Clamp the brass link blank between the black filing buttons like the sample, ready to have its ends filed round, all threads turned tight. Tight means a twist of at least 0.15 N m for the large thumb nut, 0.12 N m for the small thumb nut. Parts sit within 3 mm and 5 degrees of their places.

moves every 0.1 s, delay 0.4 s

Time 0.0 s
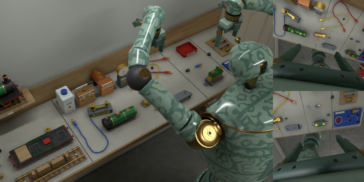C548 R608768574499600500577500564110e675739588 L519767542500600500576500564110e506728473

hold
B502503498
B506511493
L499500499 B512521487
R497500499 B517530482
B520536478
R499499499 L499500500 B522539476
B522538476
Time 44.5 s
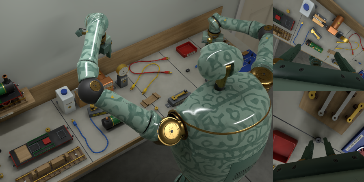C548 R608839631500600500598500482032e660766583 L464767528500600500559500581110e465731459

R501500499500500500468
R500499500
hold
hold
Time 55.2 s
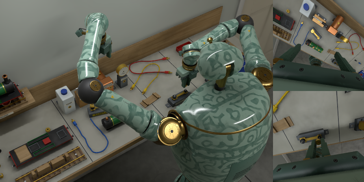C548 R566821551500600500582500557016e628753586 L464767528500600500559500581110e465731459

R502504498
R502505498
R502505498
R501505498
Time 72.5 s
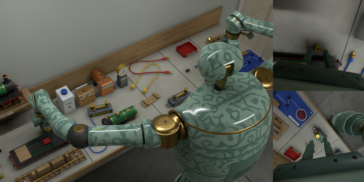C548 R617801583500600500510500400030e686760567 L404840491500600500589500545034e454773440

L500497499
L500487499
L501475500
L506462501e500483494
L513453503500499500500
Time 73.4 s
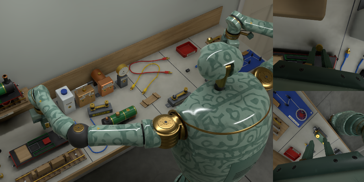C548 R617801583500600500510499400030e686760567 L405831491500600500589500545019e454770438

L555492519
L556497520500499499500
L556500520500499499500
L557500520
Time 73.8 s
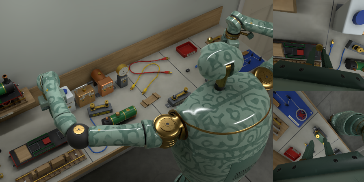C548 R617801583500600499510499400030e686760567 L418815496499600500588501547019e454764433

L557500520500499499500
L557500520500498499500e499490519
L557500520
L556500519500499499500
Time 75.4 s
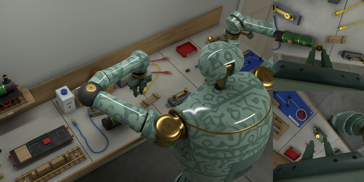C548 R617801583500600500510500400030e686760566 L509813527499600499585501553019e462751474

L551508518501499500500
L544512515
L529516511501499499500
L516516506e511515513
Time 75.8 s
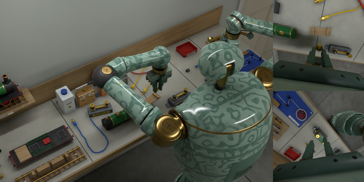C548 R617801583500600500510500400030e686760566 L532813535500600499584501555019e476747493

L506511502
hold
hold
hold
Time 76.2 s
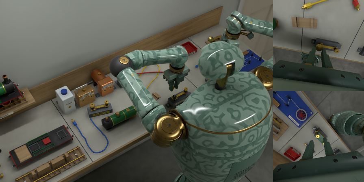C548 R617801583500600500510500400030e686760566 L550818541499600500583501556019e490748506

hold
hold
L500500500
L500500500
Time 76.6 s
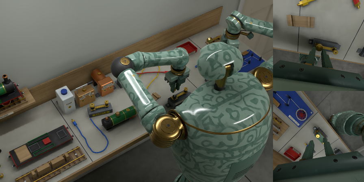C548 R617801583500600500510500400030e686761567 L552821542500600500583500556019e490751507

hold
hold
L500501498
L501503497
L501504496
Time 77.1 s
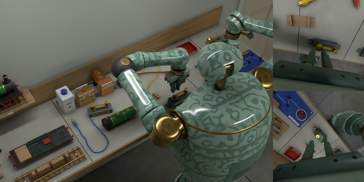C548 R617801583500600500510499400030e686761567 L551821542500600500583500556019e490751508

L501504496
L501504496
L501504496
L501505496
L501505497
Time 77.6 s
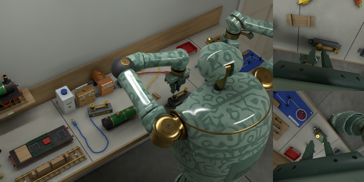C548 R617801583500600500510499400030e686761567 L552822541500600500583500556019e490751508

L501505497
L501507497
L502506498
L502506499
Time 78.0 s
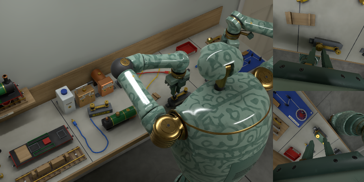C548 R617801583500600500510499400030e686761567 L552824540500600500583500556019e490752508

L502508499
L502509498
L500500500500500500500
hold
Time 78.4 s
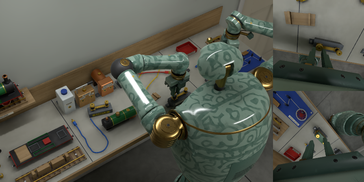C548 R617801583500600500510499400030e686761567 L552825539500600501583500556019e490753508

hold
hold
hold
hold
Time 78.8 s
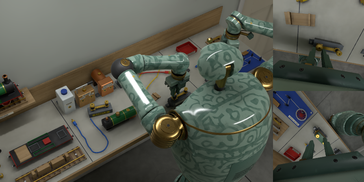C548 R617801583500600499510499400030e686761567 L552826540499600501583500556019e490753508

L501499499
L503500497499500499500
L503500496
L503500497
L502500498
L501501497
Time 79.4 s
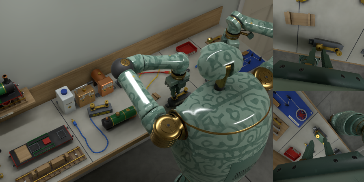C548 R617801583500600500510499400030e686761567 L552826540499600501583500556019e490753508

hold
L502502497
L502503497
L502506497
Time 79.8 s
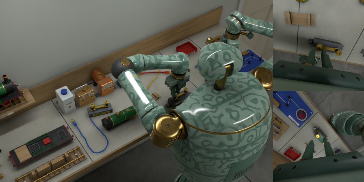C548 R617801583500600499510499400030e686761567 L552826540499600501583500556019e490753508

L502508497
L500499500500500500500
hold
hold
hold
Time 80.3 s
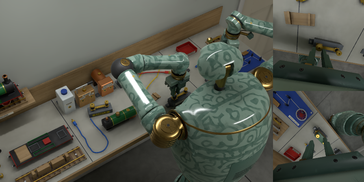C548 R617801583500600500510499400030e686761567 L552826540500600501583500557019e490753508

L500500499
hold
L500499499
L500496499
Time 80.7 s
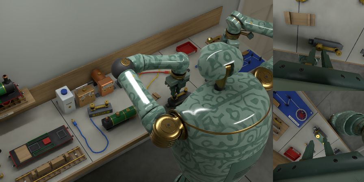C548 R617801583500600499510499400030e686761567 L552826540500600501583500556019e490752508

L500492499
L500491501499500500500
L499493502
L499496502
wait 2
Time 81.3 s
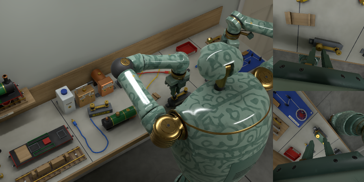C548 R617801583500600499510499400030e686761567 L552825540500600501583500556019e490751508

hold
L502497498503500502500
L503494497506500504500
L503495497505500503500
L501498498
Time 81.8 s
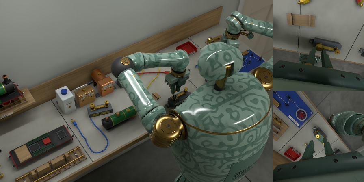C548 R617801583500600500510499400030e686761567 L552822540500600500583500556019e490750507

hold
hold
hold
L501501499
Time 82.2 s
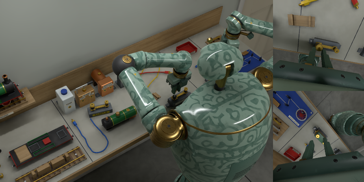C548 R617801583500600499510499400030e686761567 L552821540496600506583500556019e492747507

L501504498
L501505498500500501500
L500505498
L500505498
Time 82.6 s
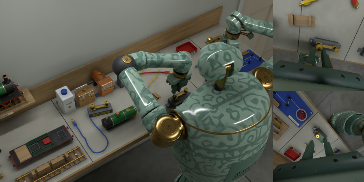C548 R617801583500600500510499400030e686761567 L552821539496600506582500557019e491747507

L500506498
L500506499
L501505500
L502507500
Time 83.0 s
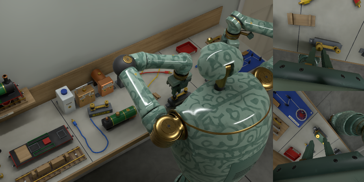C548 R617801583500600500510499400030e686761567 L553823539495600506582500557019e492748508

L501508500
L500500500500500500500
hold
hold
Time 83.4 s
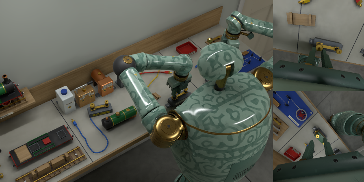C548 R617800583500600500510500400030e686761567 L553824539495600507582501557019e492749508

hold
hold
hold
hold
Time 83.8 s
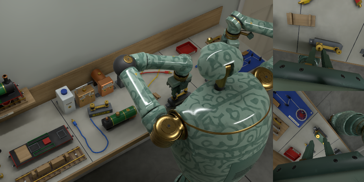C548 R617801583500600499510499400030e686761567 L553824539494600507582501557019e492748508

L502500499500500499500
hold
L501500500
L499500500
hold
L499501499
L500502499
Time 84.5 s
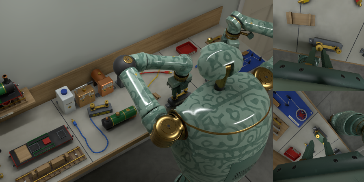C548 R617801583500600500510500400030e686761567 L553824539495600507582500557019e492749508

L501503499
L501506499
L500508499499500499500
L500500500500500500500
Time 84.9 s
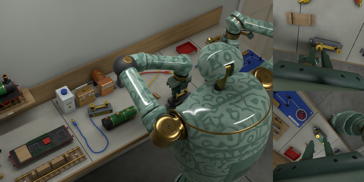C548 R617801583500600500510499400030e686761567 L553824539495600507582500557019e492749508

L500500499499500500500
hold
hold
hold
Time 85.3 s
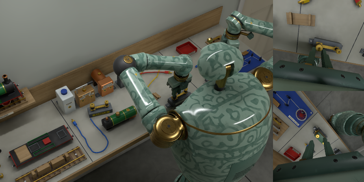C548 R617801583500600500510500400030e686761567 L553824539495600507582500557019e492749508

hold
L501496499500500499500
L500493500
L498492502
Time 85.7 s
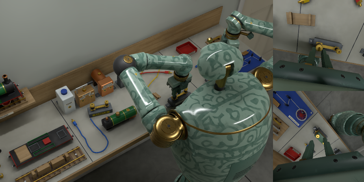C548 R617801583500600500510499400030e686761567 L553824539495600507582500557019e492748508

L497494504
L498497503
hold
hold
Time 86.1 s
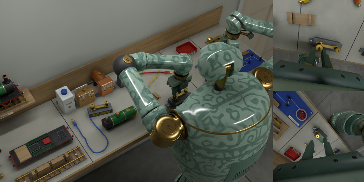C548 R617801583500600500510499400030e686761567 L553823539496600507582500557019e492748508

hold
L500500499
L502501497499500500500
L503502496
L502503496
L501504497
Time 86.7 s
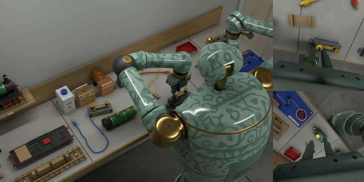C548 R617801583500600500510499400030e686761567 L552822540496600507582500557019e492747507

L501505498
L501506499
L501505500
L501504500
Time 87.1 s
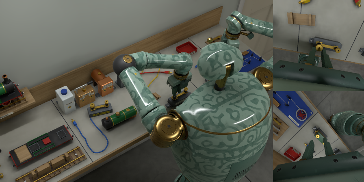C548 R617801583500600500510499400030e686761567 L553823539496600506582500557019e492747508

L500504500
L500504500
hold
L499501500
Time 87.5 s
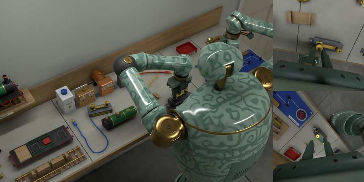C548 R617801583500600500510499400030e686761567 L553825538496600506582500557019e492749508

hold
hold
L500500500
hold
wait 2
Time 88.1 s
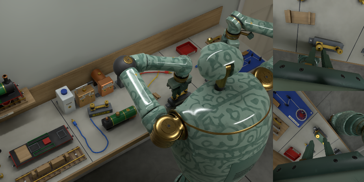C548 R617801583500600500510499400030e686761567 L553826538496600506582500557019e492750509

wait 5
L500500500500500500510
L500500500500500500509
hold
hold
L499500500499500499500
L498503502498500498500
L496505504497500498500
